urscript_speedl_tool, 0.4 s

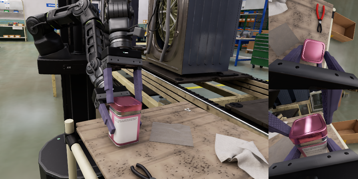R -17 282 540, 43 46 -78, -87 -3 -49, 74. L -20 203 551, 11 89 -45, -86 -14 -49, 81. Camera 1094, 1 30 95, 100 -3 0

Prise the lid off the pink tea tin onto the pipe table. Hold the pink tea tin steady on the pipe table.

speedl(in_tool([0.000, 0.000, 0.000, 0.00, 0.00, 0.00]), a=5) # right
rq_move(108) # right
speedl(in_tool([0.026, 0.013, -0.052, 0.24, -0.01, 0.12]), a=5) # left
rq_move(90) # left
